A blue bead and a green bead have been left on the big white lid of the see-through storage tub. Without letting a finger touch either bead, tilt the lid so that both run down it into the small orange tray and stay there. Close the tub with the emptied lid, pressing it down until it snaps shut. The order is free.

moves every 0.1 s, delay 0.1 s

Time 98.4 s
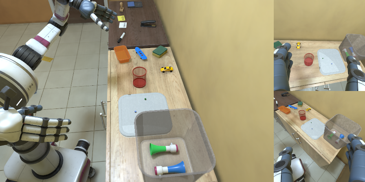C548 R439616330559561553575483437126t500425645i523574647m500574647r477574647e357603239 L469617471584552483489486402126t500576645i523426647m500426647r477426647e385647519

hold
R500499500e497496501 L500501500
R500495500e491487504 Le497499500
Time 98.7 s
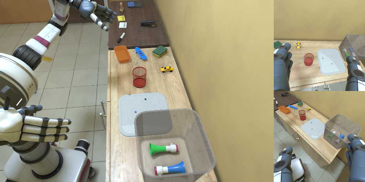C548 R439616330559561553575483437126t500425645i523574647m500574647r477574647e357603239 L469617471584552483489486402126t500576645i523426647m500426647r477426647e385647519

R499490500e487478506 Le494496500
R499487500e485473507 Le491494501
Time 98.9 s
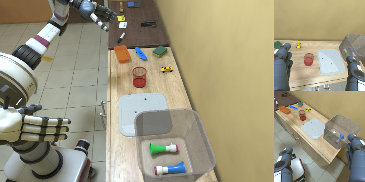C548 R439614330559561554575483437126t500425645i523574647m500574647r477574647e356601240 L469617471584552483489486402126t500576645i523426647m500426647r477426647e384647519

R499485500e485469508 Le489493501
R500483500e486467509 Le488493500
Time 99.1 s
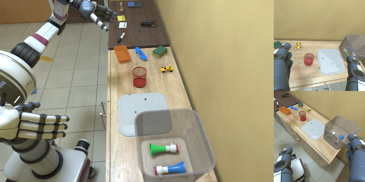C548 R439611330559561553575483437126t500425645i523574647m500574647r477574647e353595242 L469617471584552483489486402126t500576645i523426647m500426647r477426647e382645519

R501481500e487465509 Le488491500
R501481500e489467508 Le487491500
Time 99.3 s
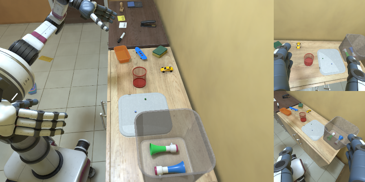C548 R439607330559560554575483437126t500425645i523574647m500574647r477574647e350588243 L469617471584552483489486402126t500576645i523426647m500426647r477426647e380644519

R500482500e494474505 Le488491499
R500484500e498481502 L500500500e490492499
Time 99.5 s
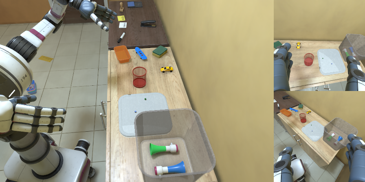C548 R439603330559561554575483437126t500425645i523574647m500574647r477574647e347581245 L469617471584552483489486402126t500576645i523426647m500426647r477426647e377642519

R501486500e500485501 Le492494499
R501490500e500489500 Le494495499
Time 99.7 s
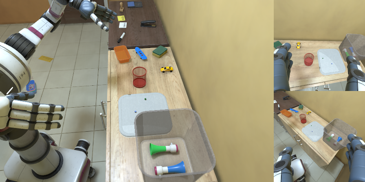C548 R439600330559561553575483437126t500425645i523574647m500574647r477574647e347577246 L469618471584552483489486402126t500576645i523426647m500426647r477426647e375640519

R500494500e500494500 L500499501
hold
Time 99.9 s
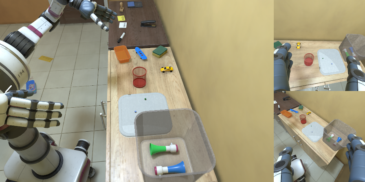C548 R439598330559561553575483437126t500425645i523574647m500574647r477574647e347574246 L469617471584552483489486402126t500576645i523426647m500426647r477426647e374639519

hold
L502505496501502501500
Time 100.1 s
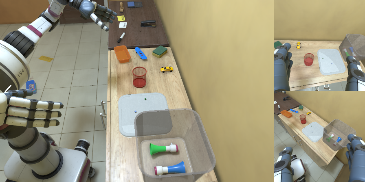C548 R439598330559561553575483437126t500425645i523574647m500574647r477574647e347574246 L469617471584552483489486402126t500576645i523426647m500426647r477426647e373639519

L503511491502504501500
L505518486504507502500
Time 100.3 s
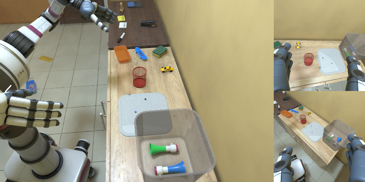C548 R439598330559561553575483437126t500425645i523574647m500574647r477574647e347574246 L470619470583553482487487402126t500576645i523426647m500426647r477426647e373639519

L507525482505510503500
L509531477506513503500
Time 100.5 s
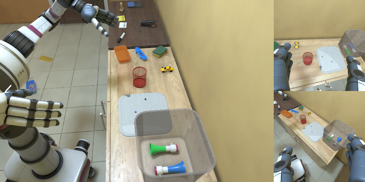C548 R439598330559561553575482437126t500425645i523574647m500574647r477574647e347574246 L471623467581555479482490402126t500576645i523426647m500426647r477426647e373639519

L510536473507515504500
L511539471508515504500
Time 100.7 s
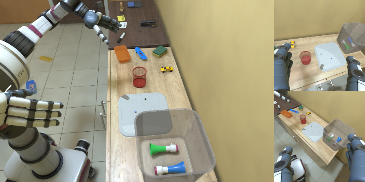C548 R439598330559561553575482437126t500425645i523574647m500574647r477574647e347574246 L473630461577558474472494404126t500576645i523426647m500426647r477426647e374638519

L511540471508515504500
L510540470508516505500
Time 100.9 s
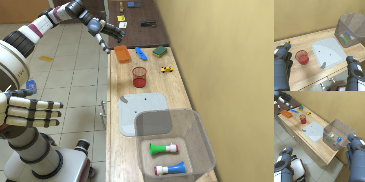C548 R439598330559561553575482437126t500425645i523574647m500574647r477574647e347574246 L475639455572562469462499407126t500576645i523426647m500426647r477426647e376636519

L510540469508516506500
L509539467509515506500
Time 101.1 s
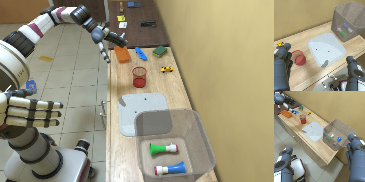C548 R439598330559561553575482437126t500425645i523574647m500574647r477574647e347574246 L477647449566566465451502413126t500576645i523426647m500426647r477426647e380633519

L508538466509514506500
L506537465509514506500
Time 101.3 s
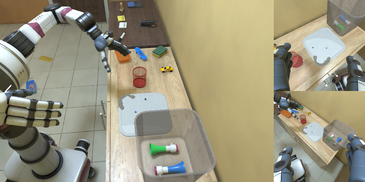C548 R439598330559561553575482437126t500425645i523574647m500574647r477574647e347574246 L479656442559572463442506419126t500576645i523426647m500426647r477426647e387629519

L506536465510514507500
L506535466510513507500
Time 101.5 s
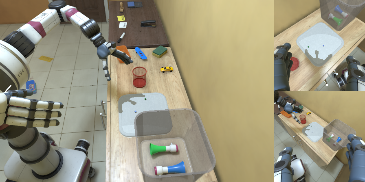C548 R439598330559561553575482437126t500425645i523574647m500574647r477574647e347574246 L480664434552577462434508426126t500576645i523426647m500426647r477426647e395624517

L506533467510513507500
L506530470511513507500
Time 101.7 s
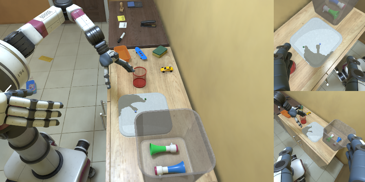C548 R439598330559561553575482437126t500425645i523574647m500574647r477574647e347574246 L481672427544582464426510433126t500576645i523426647m500426647r477426647e406619513

L507526473511513507500
L508524477511513506500
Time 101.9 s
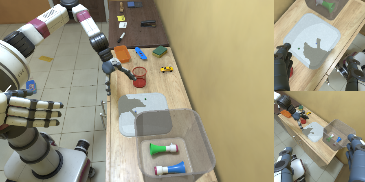C548 R439598330559561553575482437126t500425645i523574647m500574647r477574647e347574246 L482678421536587467420511441126t500576645i523426647m500426647r477426647e416614507

L509521479511513506500e538493468
L509520480511512507500
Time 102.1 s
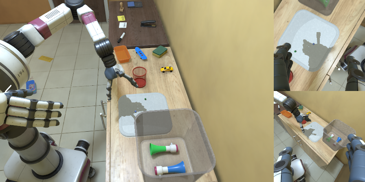C548 R439598330559561553575482437126t500425645i523574647m500574647r477574647e347574246 L484683416529591471414512450126t500576645i523426647m500426647r477426647e425611501

L509519480511512507500
L509520480511513506500
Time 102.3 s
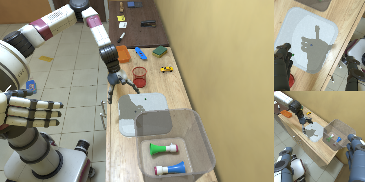C548 R439598330559561553575482437126t500425645i523574647m500574647r477574647e347574246 L485687412522595476409511459126t500576645i523426647m500426647r477426647e432610494

L509520481511513506500
L508521482510512506500
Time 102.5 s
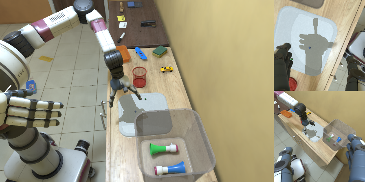C548 R439598330559561553575482437126t500425645i523574647m500574647r477574647e347574246 L487690409517597481406510467126t500576645i523426647m500426647r477426647e439609486

L508522482509511506500
L507525484509509505500
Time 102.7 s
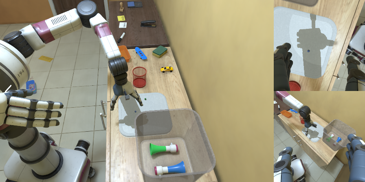C548 R439598330559561553575482437126t500425645i523574647m500574647r477574647e347574246 L489696404509599489403507478126t500576645i523426647m500426647r477426647e445610477

L506526487508508504500
L504525490506506503500
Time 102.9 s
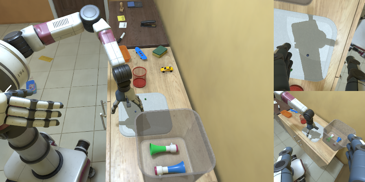C548 R439598330559561553575482437126t500425645i523574647m500574647r477574647e347574246 L490702401505600495401504485126t500576645i523426647m500426647r477426647e449611469

L503522493504505502500
L502517496502503501500
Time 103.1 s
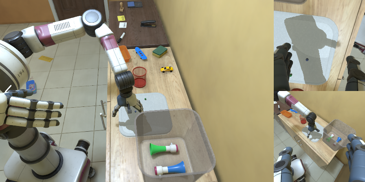C548 R439598330559561553575482437126t500425645i523574647m500574647r477574647e347574246 L491706400503600498401502488126t500576645i523426647m500426647r477426647e452614463

L501512497501502500500
L501507498
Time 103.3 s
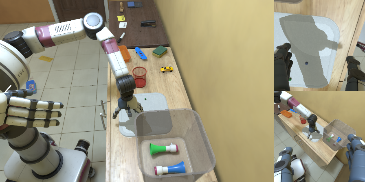C548 R439598330559561553575482437126t500425645i523574647m500574647r477574647e347574246 L491710399501600500400501491126t500576645i523426647m500426647r477426647e453616460

hold
hold
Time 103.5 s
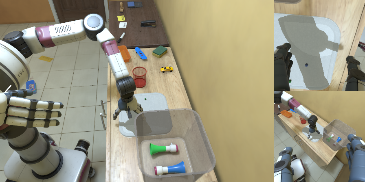C548 R439598330559561553575482437126t500425645i523574647m500574647r477574647e347574246 L491711398502600500400502492126t500576645i523426647m500426647r477426647e454617459

hold
L500504501
L499510501
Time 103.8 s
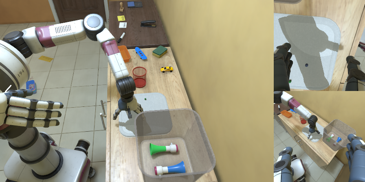C548 R439598330559561553575483437126t500425645i523574647m500574647r477574647e347574246 L491711398502600500400502492126t500576645i523426647m500426647r477426647e454617459

L499515501
L499517500
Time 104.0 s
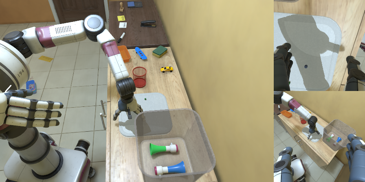C548 R439598330559561553575483437126t500425645i523574647m500574647r477574647e347574246 L491714398502600500400502492126t500576645i523426647m500426647r477426647e454618459

L500514500
L499511500
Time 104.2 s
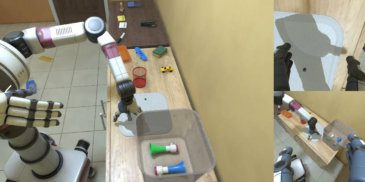C548 R439598330559561553575483437126t500425645i523574647m500574647r477574647e347574246 L491718398502600500400502492126t500576645i523426647m500426647r477426647e454620458

L495507500
L491504499
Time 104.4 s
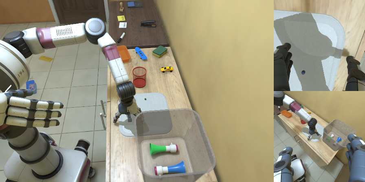C548 R439598330559561553575483437126t500425645i523574647m500574647r477574647e347574246 L491720398502600500400502492126t500576645i523426646m500426646r477426646e454621458

L485503499
L480502499
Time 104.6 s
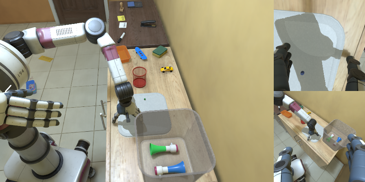C548 R439598330559561553575482437126t500425645i523574647m500574647r477574647e347574246 L488720398503600500400503492126t500576645i523425646m500425646r477425646e454621458

L477502498i500502501m500502501r500502501
L477502498r500503501
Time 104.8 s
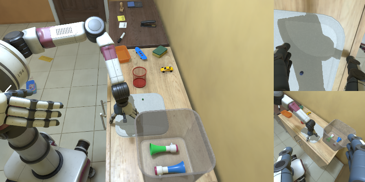C548 R439598330559561553575483437126t500425645i523574647m500574647r477574647e347574246 L484720398503600500400503492126t500576645i523425646m500424646r477424646e454620459

L477502498m500503501
L477502499i500503501
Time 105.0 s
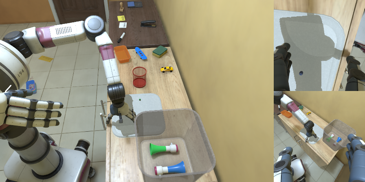C548 R439598330559561553575483437126t500425645i523574647m500574647r477574647e347574246 L480720397503600500400503492126t500576645i523425646m500424646r477424646e454619460

L476502499r500504501
L476502499i500503501m500503501r500504502
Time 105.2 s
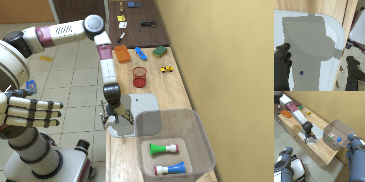C548 R439598330559561553575483437126t500425645i523574647m500574647r477574647e347574246 L475720397504600500400504492126t500576645i523425646m500425646r477425646e453619461

L476502498
L476502498m500503501r500504502e499503503
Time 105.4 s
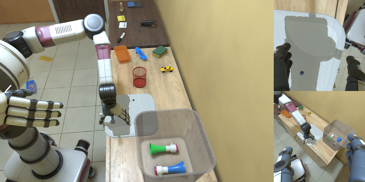C548 R439598330559561553575483437126t500425645i523574647m500574647r477574647e347574246 L470720397504600500400504492126t500576645i523426646m500425646r477425646e453618461

L476502498i500503501m500503502
L477502498
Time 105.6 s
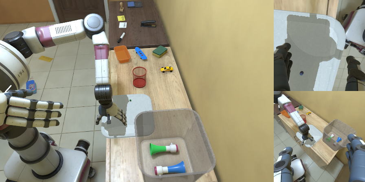C548 R439598330559561553575483437126t500425645i523574647m500574647r477574647e347574246 L466720396504600500400504492126t500576645i523426646m500425646r477425646e453618462

L481502499m500504502
L486502500
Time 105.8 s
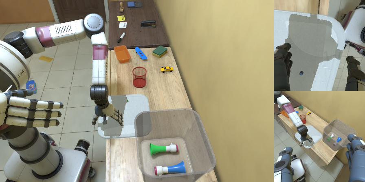C548 R439598330559561553575482437126t500425645i523574647m500574647r477574647e347574246 L461720396504600500400504492126t500576645i523426646m500425647r477425646e453618462

L492502500r500505502
hold
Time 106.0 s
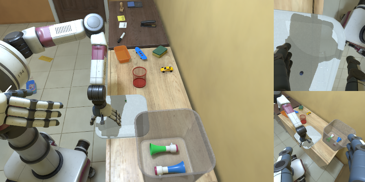C548 R439598330559561553575482437126t500425645i523574647m500574647r477574647e347574246 L459720396504600500400504492126t500576645i523426646m500426647r477425646e453618462

Li500502501
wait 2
L497495501501500500500m500504501r500505502
